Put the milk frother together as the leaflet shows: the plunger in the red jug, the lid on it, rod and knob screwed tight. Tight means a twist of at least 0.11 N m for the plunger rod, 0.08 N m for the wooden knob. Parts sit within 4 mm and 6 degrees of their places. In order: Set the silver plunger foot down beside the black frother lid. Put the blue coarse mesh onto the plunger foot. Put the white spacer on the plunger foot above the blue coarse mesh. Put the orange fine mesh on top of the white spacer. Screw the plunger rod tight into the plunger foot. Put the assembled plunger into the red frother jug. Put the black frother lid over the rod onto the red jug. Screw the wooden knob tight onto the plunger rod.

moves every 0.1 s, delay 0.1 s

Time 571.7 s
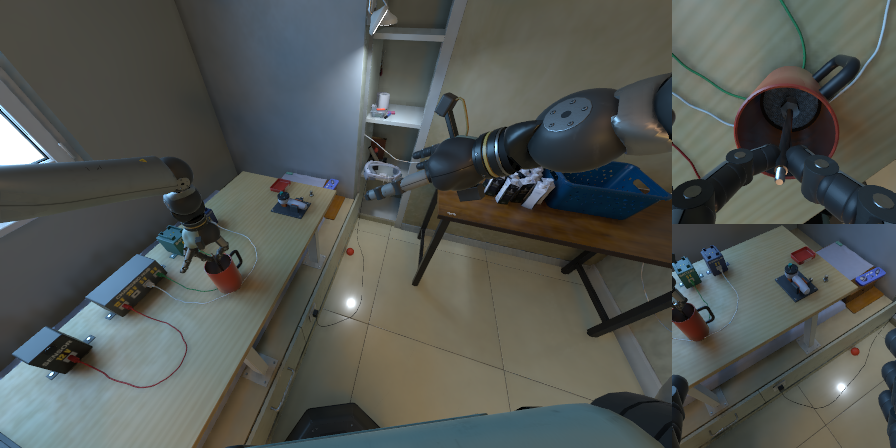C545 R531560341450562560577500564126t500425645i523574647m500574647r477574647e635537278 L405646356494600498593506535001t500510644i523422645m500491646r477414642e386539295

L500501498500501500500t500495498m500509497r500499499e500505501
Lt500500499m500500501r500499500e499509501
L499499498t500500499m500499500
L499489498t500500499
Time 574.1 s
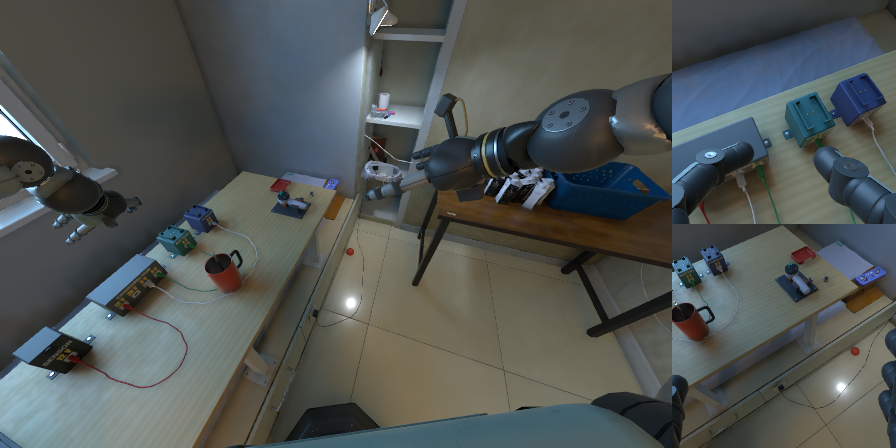C545 R531560341450562560577500564126t500425645i523574647m500574647r477574647e635537278 L354604361452571551573500568039t500529645i523397629m500472646r477398629e361536257

hold
L501499499
hold
L502499500
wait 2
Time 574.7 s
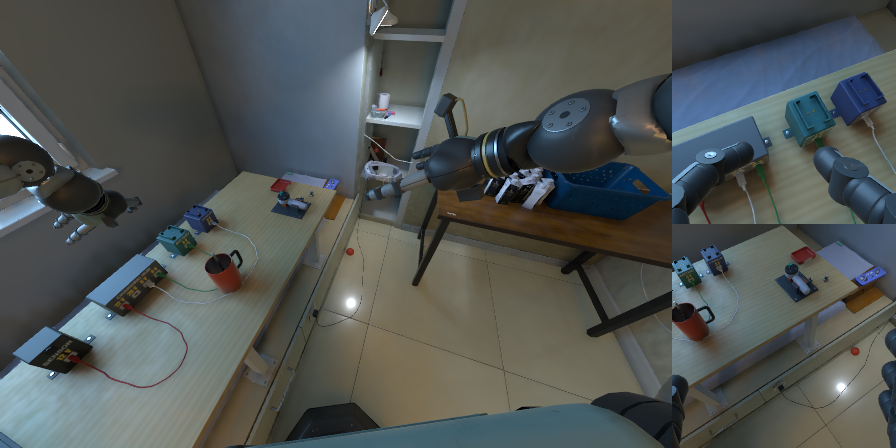C545 R531560341450562560577500564126t500425645i523574647m500574647r477574647e635537278 L355604361452572551573500568039t500529645i523397629m500472646r477398629e361536257

hold
B499500500
B495502499
B490503497
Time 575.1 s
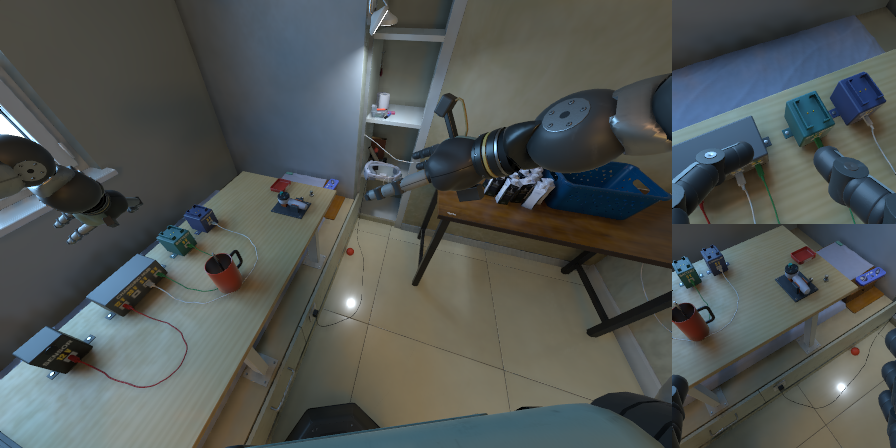C545 R531560341450562560577500564126t500425645i523574647m500574647r477574647e635537278 L355604361452572551573500568039t500529645i523397629m500472646r477398629e361536257

B484505495
B478507494
B473509493
B468510491
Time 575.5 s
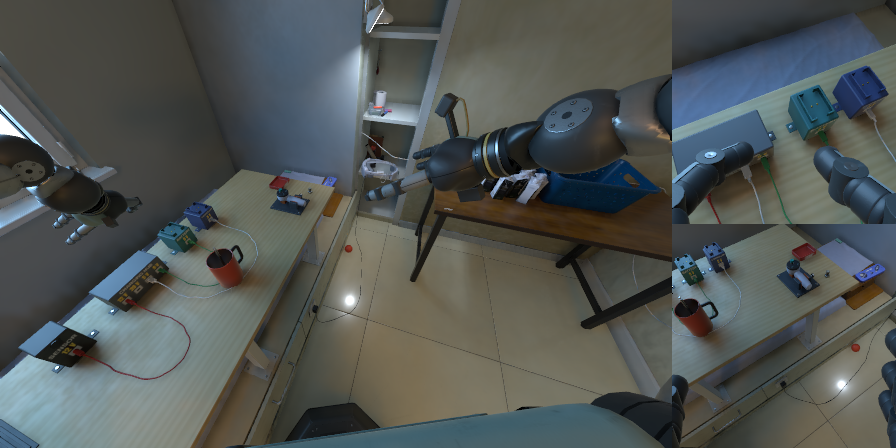C546 R531560340450562560577500564126t500425645i523574647m500574647r477574647e635537279 L355604360452572551573500568039t500529645i523397629m500472646r477398629e361536257

L500499499 B463512489
B459513488
B456514488
B450516486
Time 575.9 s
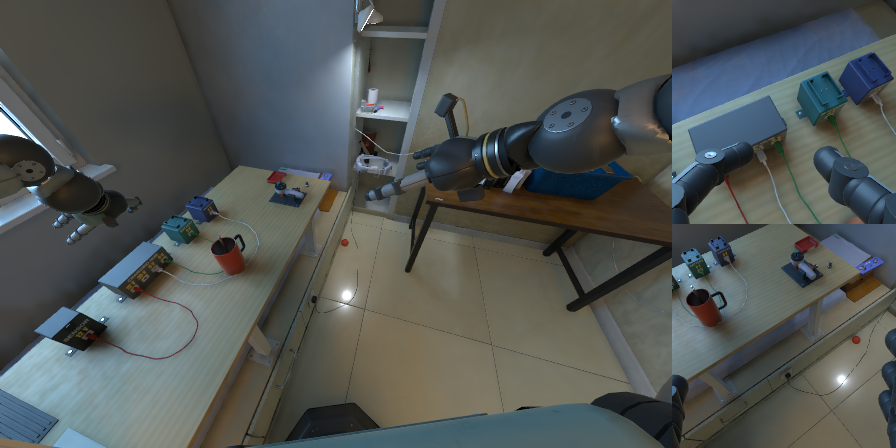C545 R531560341450562560577500564126t500425645i523574647m500574647r477574647e635537281 L355604361452572551573500568039t500529645i523397629m500472646r477398629e361536259

B446518485
B444519484
B440520483
B438520483
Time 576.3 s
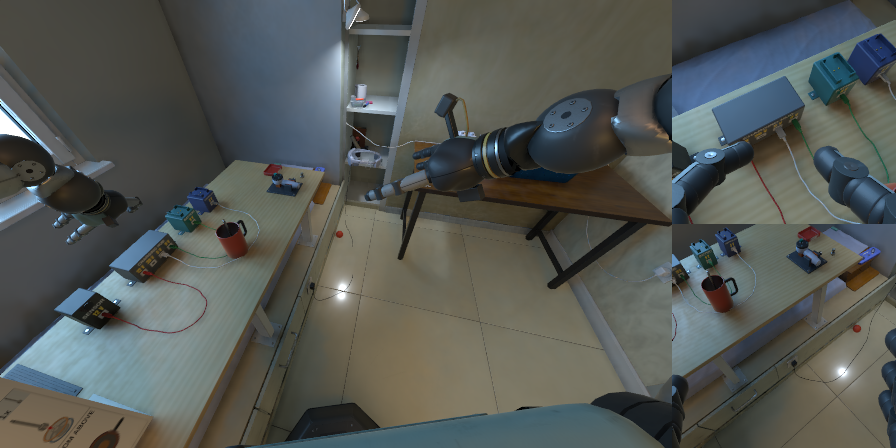C545 R531560341450562560577500564126t500425645i523574647m500574647r477574647e635537282 L355604361452572551573500568039t500529645i523397629m500472646r477398629e361536259

B436521482
B435522481
B432523480
B430523481
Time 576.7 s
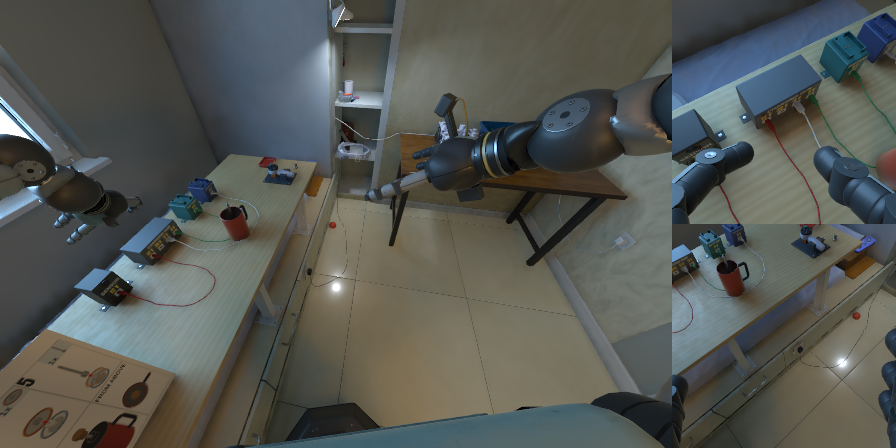C545 R531560341450562560577500564126t500425645i523574647m500574647r477574647e635537283 L355604361452572551573500568039t500529645i523397629m500472646r477398629e361536260

B431522481
B429523480
B430523480
B430523480
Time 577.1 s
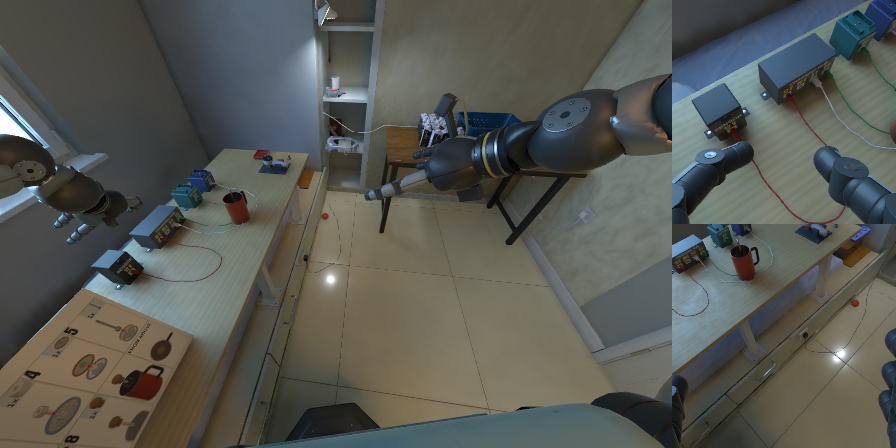C545 R531560341450562560577500564126t500425645i523574647m500574647r477574647e635537283 L355604361452572551573500568039t500529645i523397629m500472646r477398629e361536260

B432523481
B434522481
B436521482
B438521482
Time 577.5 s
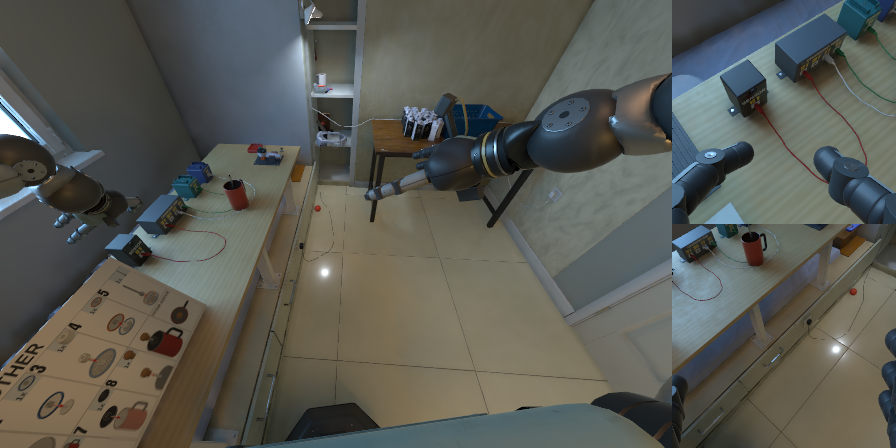C545 R531560341450562560577500564126t500425645i523574647m500574647r477574647e635537284 L355604361452572551573500568039t500529645i523397629m500472646r477398629e361536261

B441520483
B444518484
B448517486
B451516487
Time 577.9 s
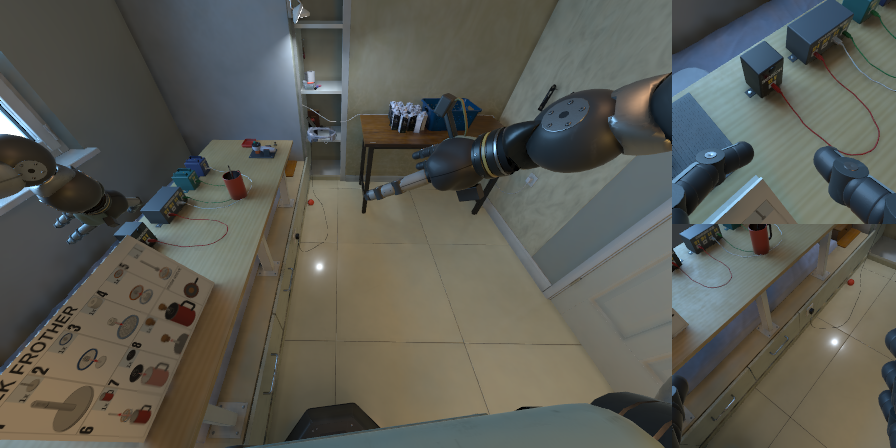C545 R531560341450562560577500564126t500425645i523574647m500574647r477574647e635537283 L355604361452572551573500568039t500529645i523397629m500472646r477398629e361536260

B456514487
B459513488
B464512490
B470510492
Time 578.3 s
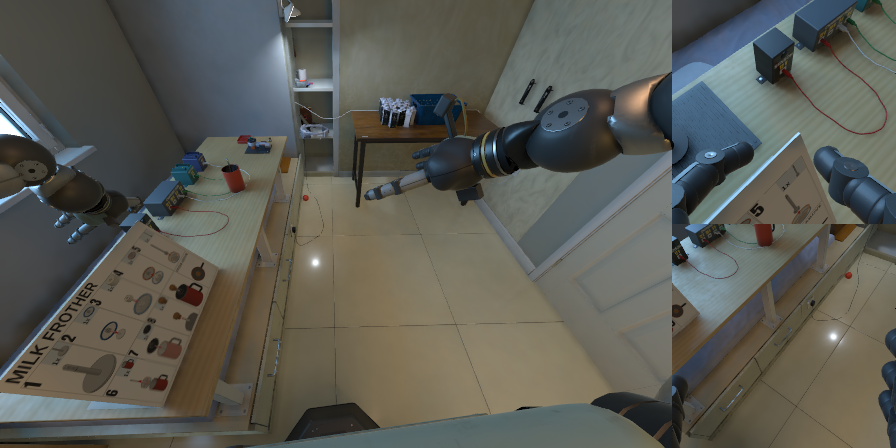C545 R531560341450562560577500564126t500425645i523574647m500574647r477574647e635537281 L355604361452572551573500568039t500529645i523397629m500472646r477398629e361536260

B475508493
B480506494
B485504496
B491503497
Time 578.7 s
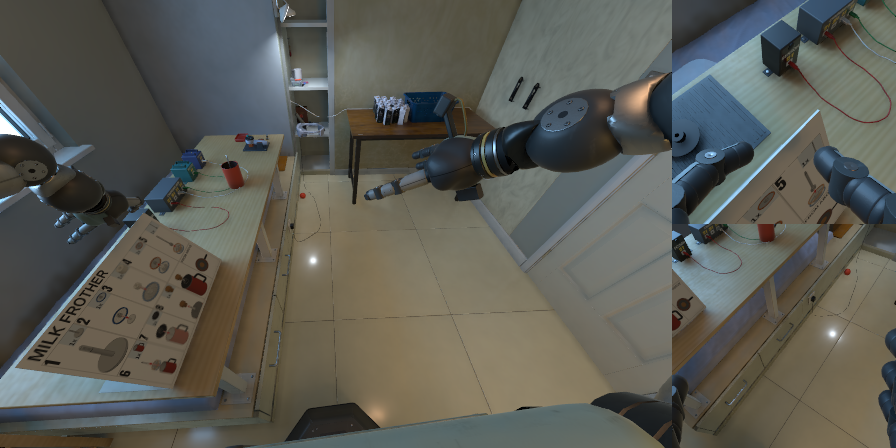C545 R531560342450562560577500564126t500425645i523574647m500574647r477574647e635537280 L355604362452572551573500568039t500529645i523397629m500472646r477398629e361536259

B496502499
B497505499
B495514498
B491526496
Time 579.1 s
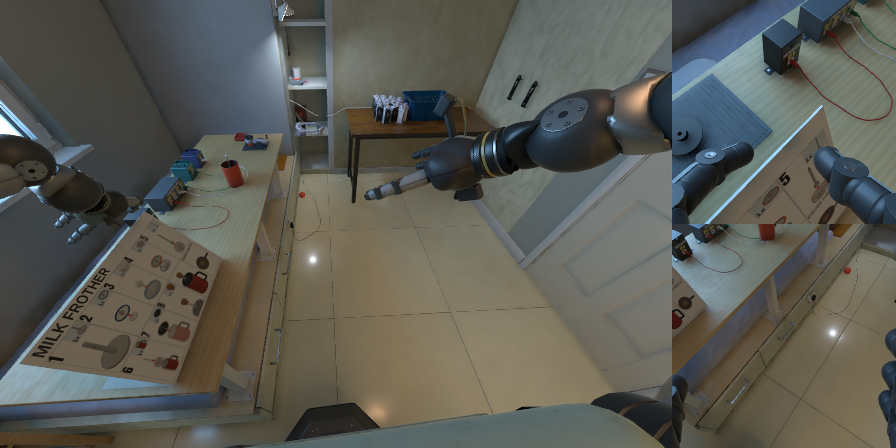C545 R531561341450562560577500564126t500425645i523574647m500574647r477574647e634537279 L355604361452572551573501568039t500529645i523397629m500472646r477398629e361536257

B486536495
B482544494
B480553492
B479557491
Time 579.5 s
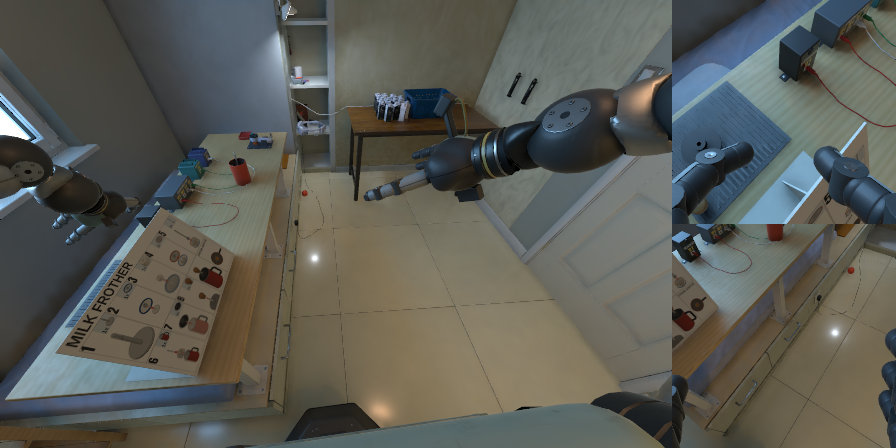C545 R531560341450562560577500564126t500425645i523574647m500574647r477574647e637536280 L354604361452572551573500568039t500529645i523397629m500472646r477398629e362536258

B477560491
B477559491
B478558491
B479556492
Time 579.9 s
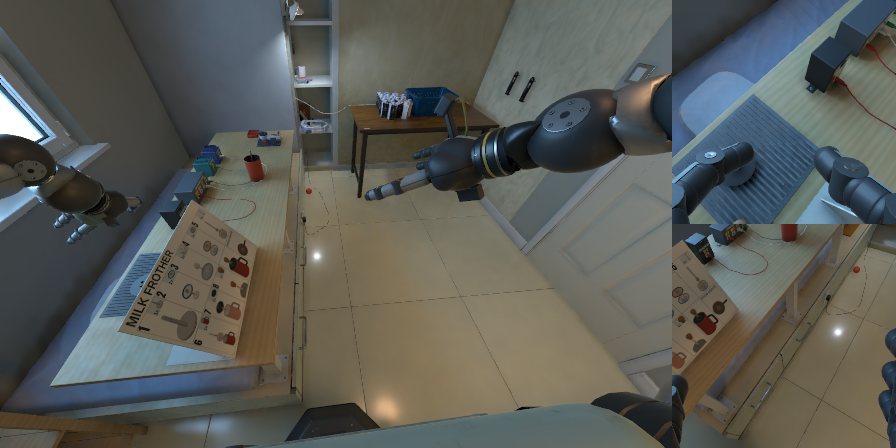C545 R531560341450562560577500564126t500425645i523574647m500574647r477574647e638537280 L355604361452572551573500568039t500529645i523397629m500472646r477398629e364536259

B481550493
B484542494
B487534495
B491524496
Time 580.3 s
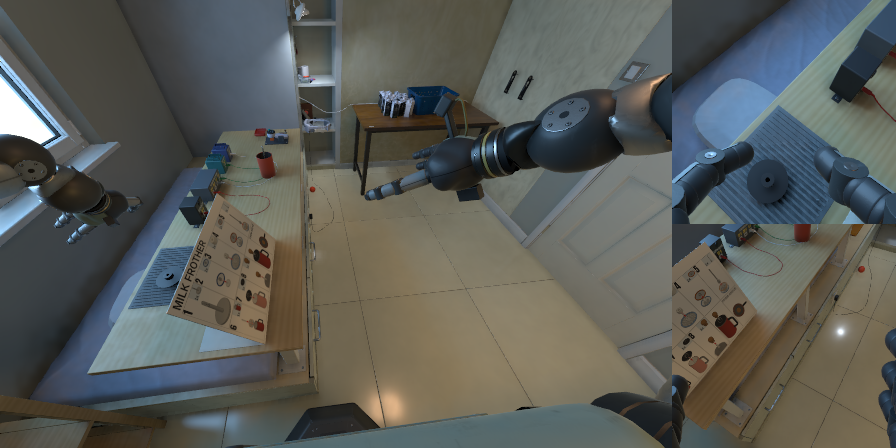C545 R531560341450562560577499564126t500425645i523574647m500574647r477574647e638537280 L355604361453572551573500568039t500529645i523397629m500472646r477398629e364536259

B495513498
hold
hold
hold
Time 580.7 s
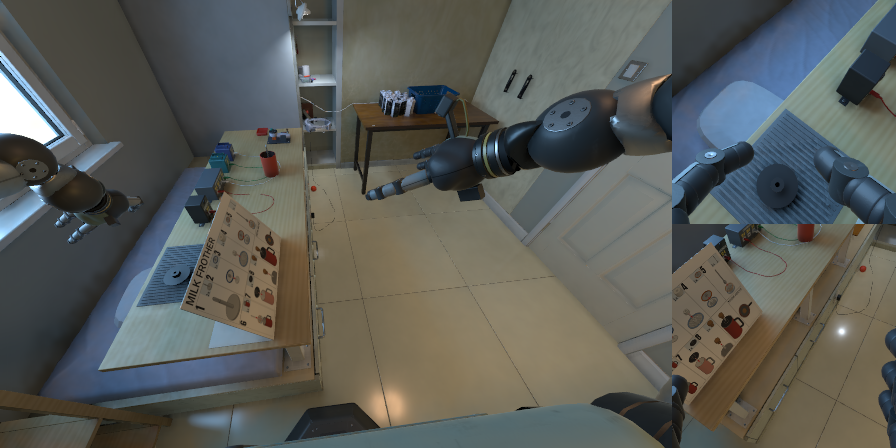C545 R532560341450562560577500564126t500425645i523574647m500574647r477574647e636537278 L355604362452572551573500568039t500529645i523397629m500472646r477398629e362536258

hold
hold
L499513498
L500527499
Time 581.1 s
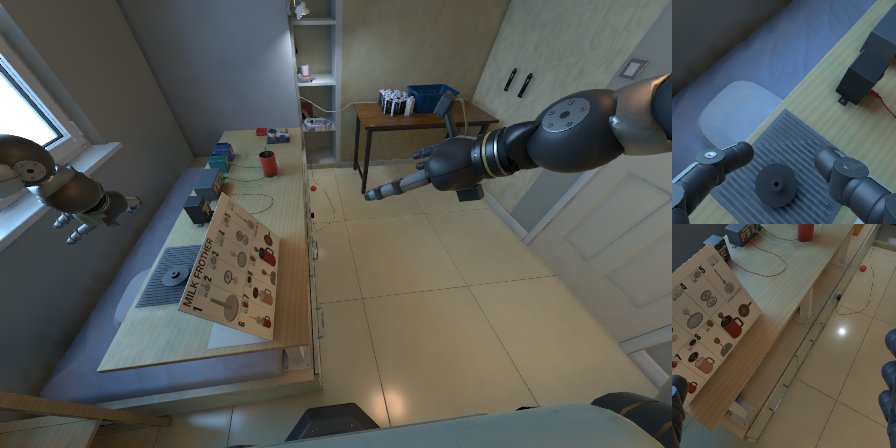C545 R531560341450562560577500564126t500425645i523574647m500574647r477574647e635537278 L355604361452572551573500568039t500529645i523397629m500472646r477398629e361536257

L500540499e499517506
L500548499e499521506
L499551499
L499550499
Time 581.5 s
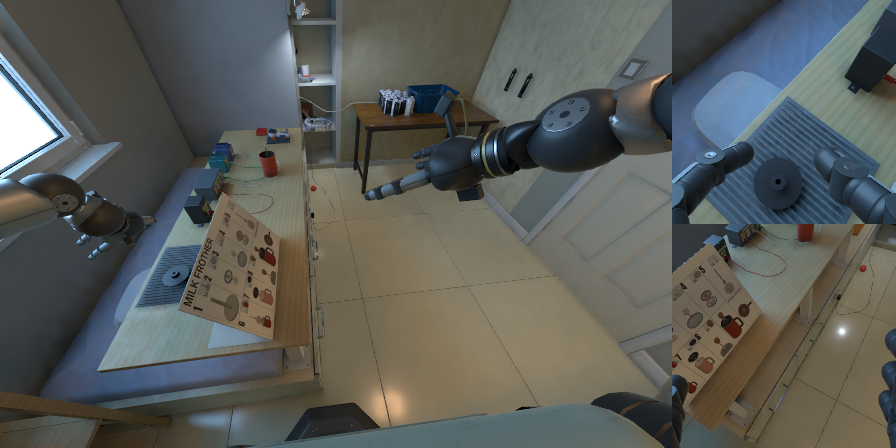C545 R531560341450562560577500564126t500425645i523574647m500574647r477574647e635537278 L354623361452572550573500568039t500529645i523397629m500472646r477398629e360542259

L499551498e502523508
L499552497
L500551498
R501500499 L500551499
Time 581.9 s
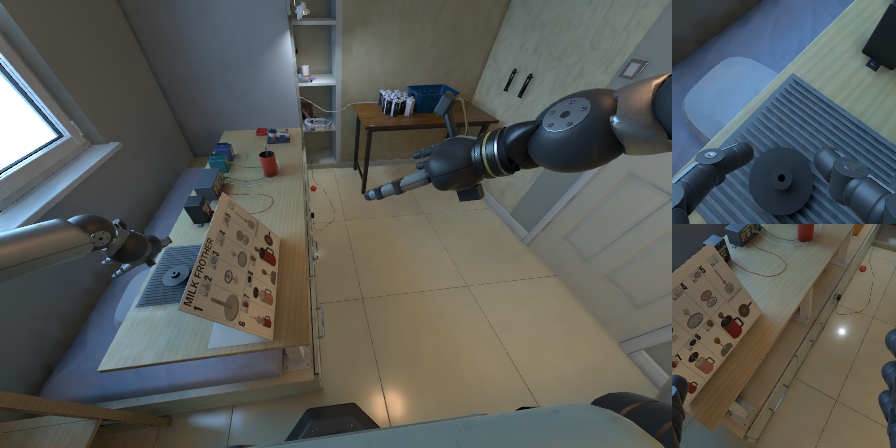C545 R531560341450562560577500564126t500425645i523574647m500574647r477574647e635537278 L354646361452572550573500569039t500529645i523397629m500472646r477398629e361552263

L500547499e507527511
L500543498e506525509
L499533498e507518510
L500522499e507512510
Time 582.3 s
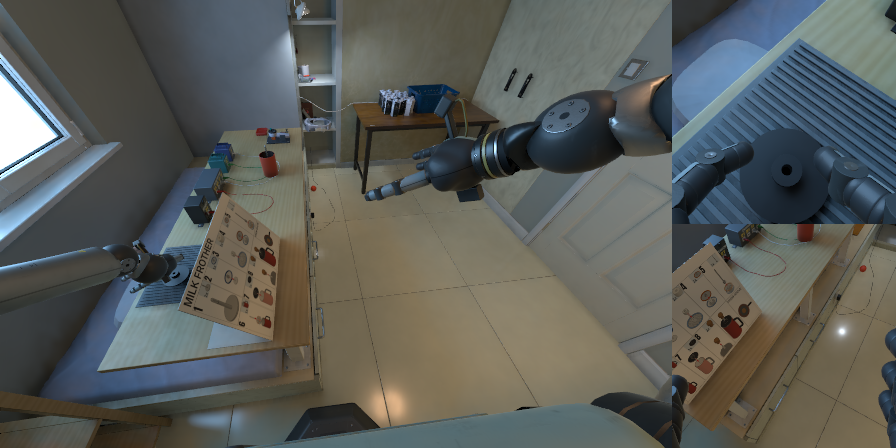C545 R531561341450562560577500564126t500425645i523574647m500574647r477574647e635537278 L354667360452572550573500568039t500529645i523397629m500472646r477398629e364562268

L501510499e504505506
hold
hold
L500499499
L500501499
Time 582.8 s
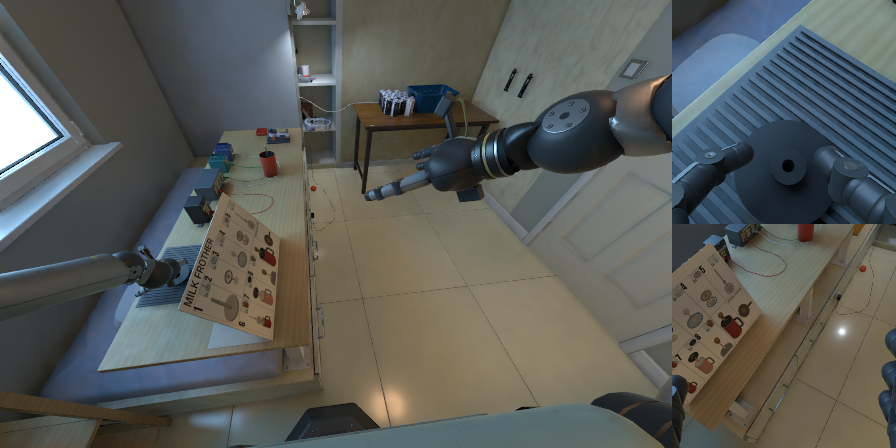C545 R531561341450562560577500564126t500425645i523574647m500574647r477574647e635537278 L354671360453572551573500568039t500529645i523397629m500472646r477398629e366565271

L502508500
L504515501
L504516501
L502511500
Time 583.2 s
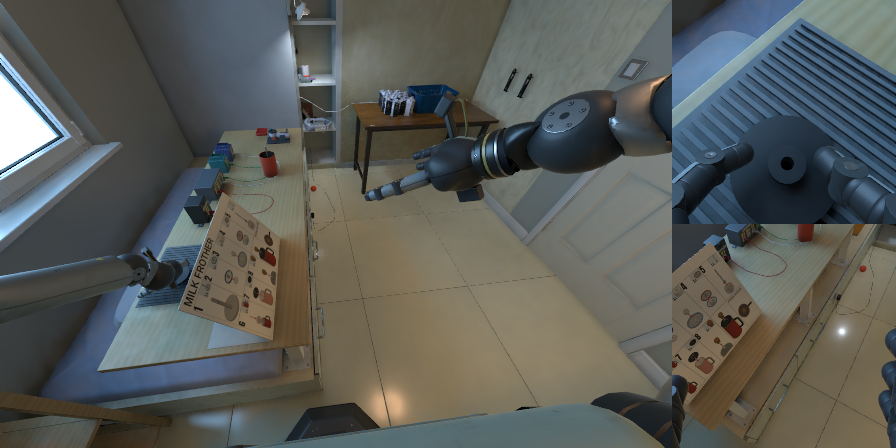C545 R531561341450562560577500564126t500425645i523574647m500574647r477574647e635537278 L354675361453572551573500568039t500529645i523397629m500472646r477398629e367567273

L501505499
hold
hold
hold
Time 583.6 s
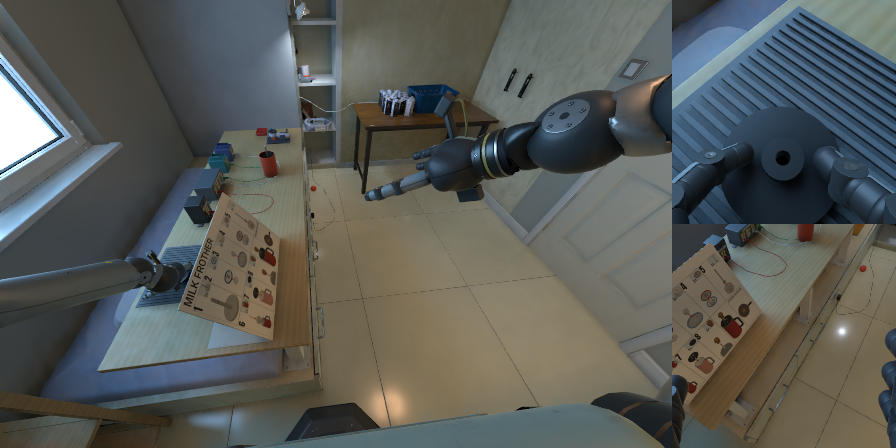C545 R531561341450562560577500564126t500425645i523574647m500574647r477574647e635537278 L355678361453572551573500568039t500529645i523397629m500472646r477398629e368568274

L500501498t500499500m500501500
L499501497500501501500t500495500m500505500
Lt500492500m500508500
Lt500489500m500510500
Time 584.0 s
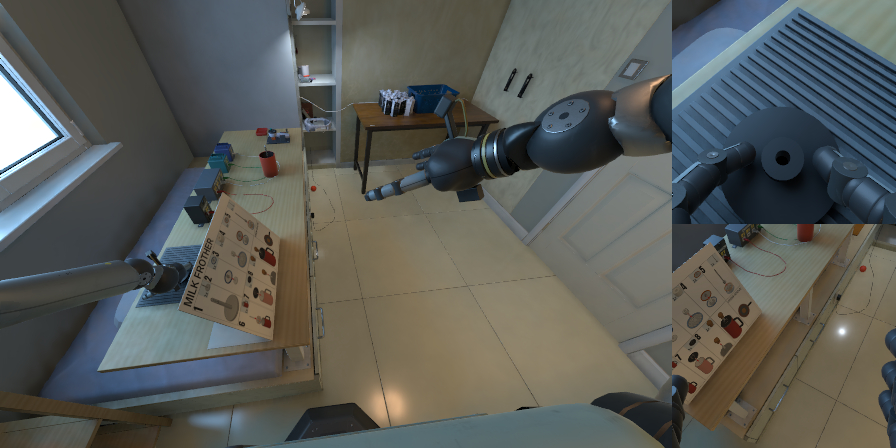C545 R531561341450562560577500564126t500425645i523574647m500574647r477574647e635537278 L355678361453571552573499568035t500528645i523397629m500475646r477398629e368568274

L499501498499501500500t500497500m500501500
Lt500496499i500502502m500506498r500502502
L500501498t500493497i500506505m500513495r500505504
Lt500489496m500519493r500506505e499504497
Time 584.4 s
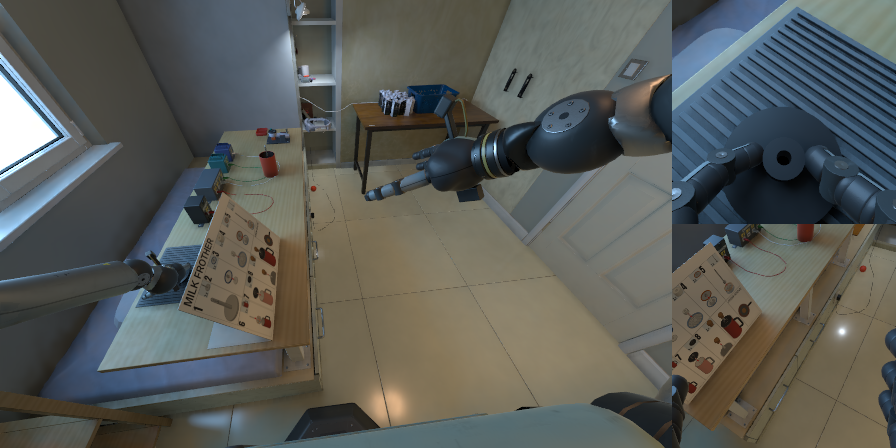C545 R531561341450562560577500564126t500425645i523574647m500574647r477574647e635537278 L354678361453571552574499567025t500523645i523398630m500480646r477399630e368568274

L500501498500501500500i500506505m500517494r500506505
L500498498t500488497i500506505m500517494r500506505
L501488497499500500500i500507505m500517494r500507505
L504475495499499500500t500490497i500507505m500514495r500507504
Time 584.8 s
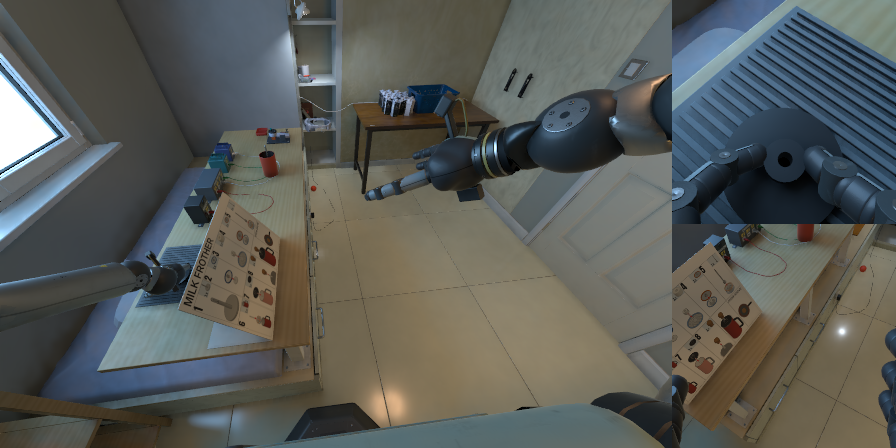C545 R531560341450562560577500564126t500425645i523574647m500574647r477574647e635537278 L355677360454572552574499567022t500521644i523406636m500482646r477406636e367569272

L511464490500500500500t500495498i500507504m500509497r500507504
L517458484500503500500i500507504m500508498r500507504
L520456481500505500500r500507504
L521457481500505500500t500493498i500506503m500510497r500507504
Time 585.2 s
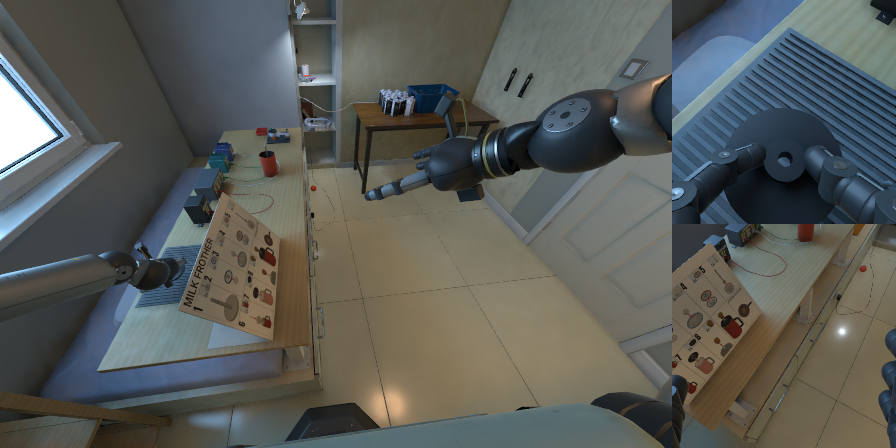C545 R531560341450562560577500564126t500425645i523574647m500574647r477574647e635537278 L360662356455572553576500565023t500522644i523414641m500481646r477415641e362562264

L521457481499505500500t500492498m500512496r500506503
L521458481499505500500t500491497i500505502m500514495
L521457481500505500500t500490497i500504502m500516494
L522457481500505500500t500488496m500518493
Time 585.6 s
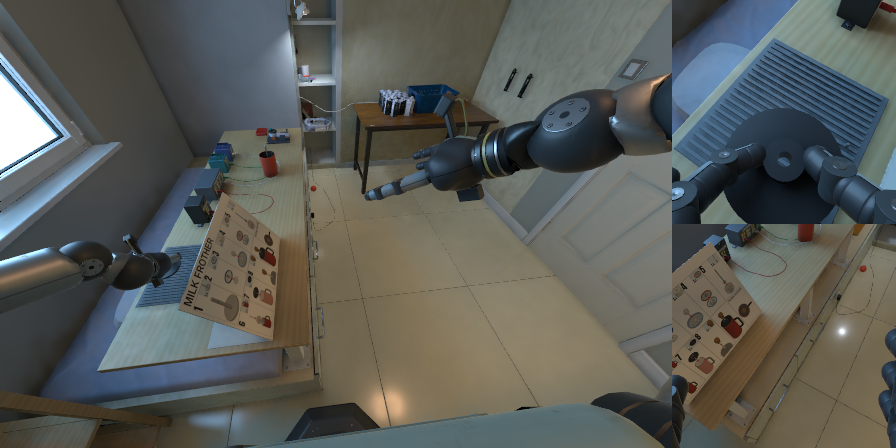C545 R531560341450562560577500564126t500425645i523574647m500574647r477574647e635537278 L369643348460572556581500559022t500522644i523420644m500481646r477421645e357556252

L521457481500504500500
L521456481500504500500r500501500
L521457481499505501500
L522458481499505501500
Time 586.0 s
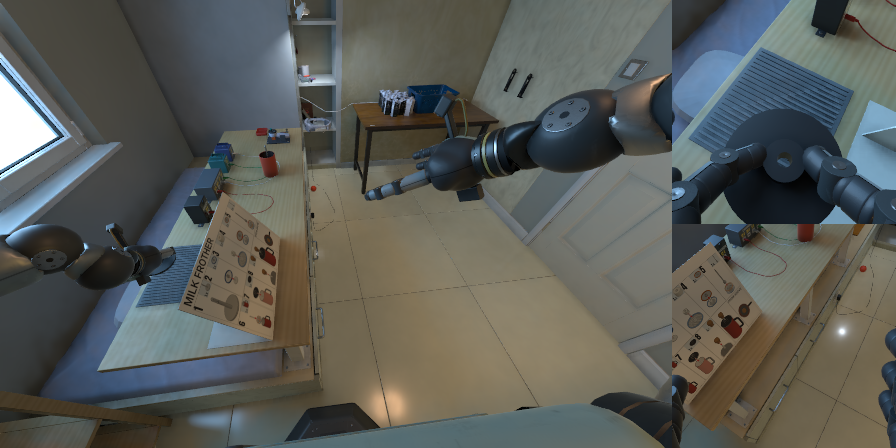C545 R531560341450562560577500564126t500425645i523574647m500574647r477574647e635537279 L378625340464572559585500553022t500521644i523422645m500482646r477422645e355553244

L521460482500505500500e499487499
L518464484500504500500
L513472487500503500500
L509482491
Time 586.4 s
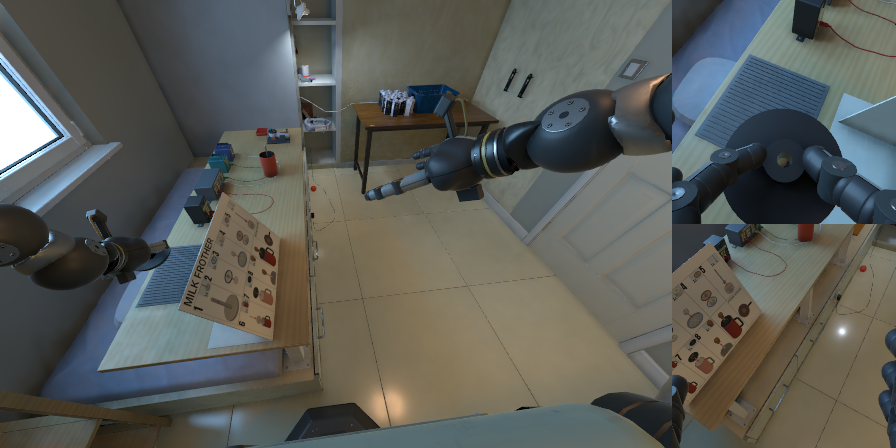C545 R531560341450562560577500564126t500425645i523574647m500574647r477574647e635537279 L386608333467571562589500546022t500521644i523422645m500482646r477422645e355548241

L505490495t500490497m500515495
Lt500494498i500501500m500509497r500501501
Lt500495499i500500499m500507498r500499500
Li500499499
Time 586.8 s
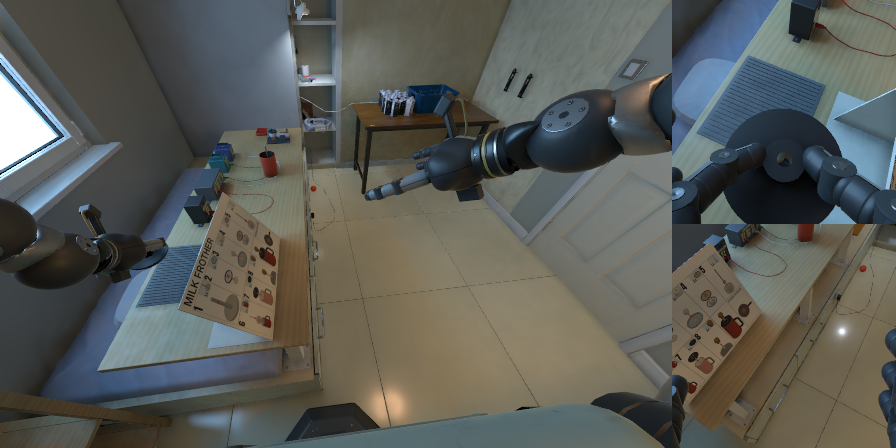C545 R531560341450562560577500564126t500425645i523574647m500574647r477574647e635537279 L388605332468571562589500546022t500521644i523423645m500481646r477422645e355547242

Li500497499m500508498r500498499 B500499500
B502494501
B506485503
B511474505
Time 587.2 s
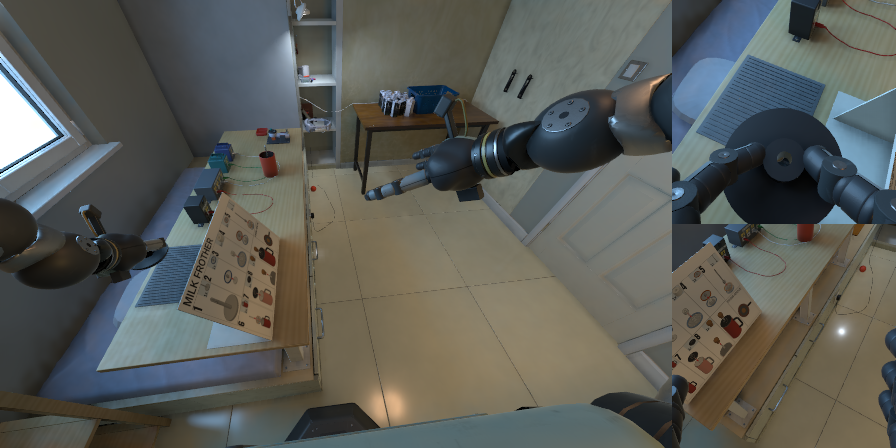C545 R531560341450562560577499564126t500425645i523574647m500574647r477574647e635537279 L388605332468571562589500546023t500522645i523420644m500481646r477421644e356547242

R506501502 B515463506
B519454508
B521448510
B523443511
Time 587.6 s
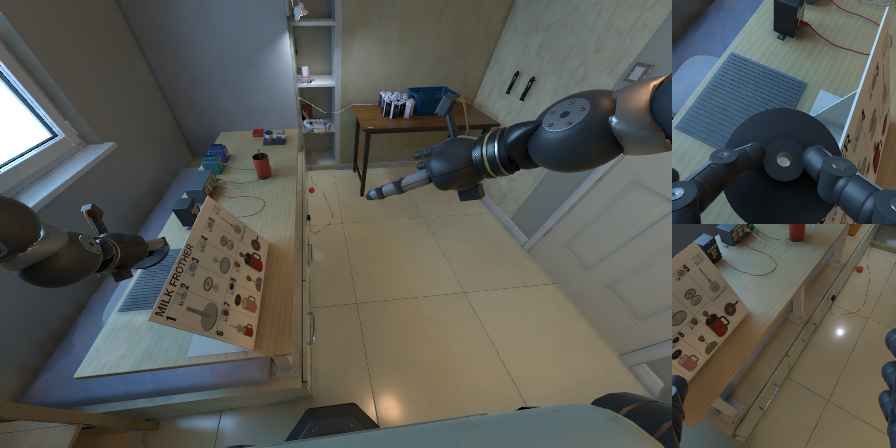C545 R532560342450562560577500564126t500425645i523574647m500574647r477574647e633537276 L389605332468572562589500546023t500522645i523420644m500481646r477420644e353547242

B524442510
B525440511
B524443511
B522446510
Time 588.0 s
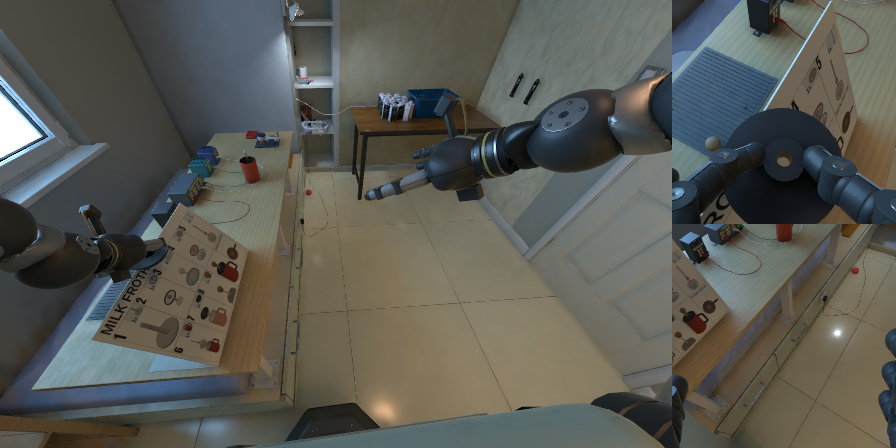C545 R531560341450562560577500564126t500425645i523574647m500574647r477574647e632537276 L388605332468571562589500546023t500522645i523420644m500481646r477420644e352547241

B519452508
B517458508
B513468506
B509477504
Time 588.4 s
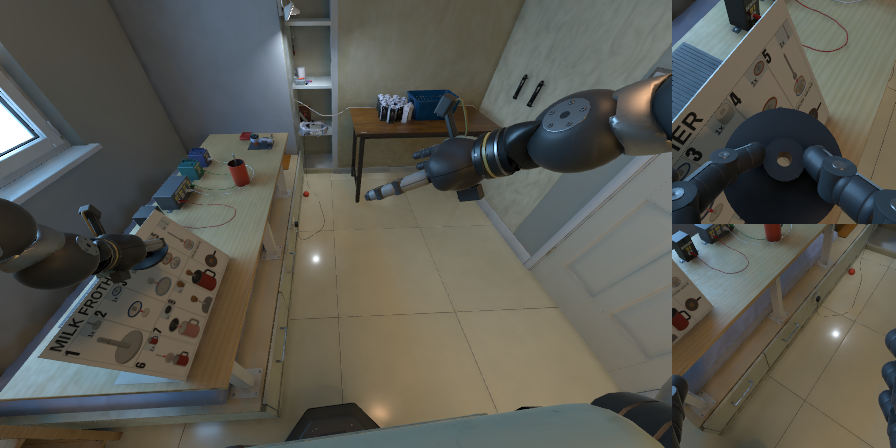C545 R531561341450562560577500564126t500425645i523574647m500574647r477574647e632537277 L387605331467571562589501546023t500522645i523420644m500481646r477420644e352547241

B505488502
B503497501
B504500501
B508498503
